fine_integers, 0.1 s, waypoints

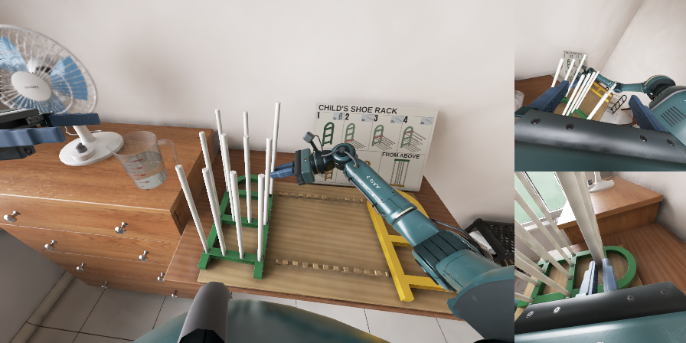R 571 -158 141, 31 86 -42, 94 -34 0, 10. L 462 224 410, 6 -100 -7, -95 -8 29, 110. Base. Camera 111 -16 581, 73 -14 -67, -19 -98 0
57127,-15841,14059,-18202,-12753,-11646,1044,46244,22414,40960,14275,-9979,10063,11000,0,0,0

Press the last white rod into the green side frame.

57254,-15486,13705,-18206,-12753,-11656,45,46256,22424,40952,14274,-9977,10062,11000,-66,-11,-2
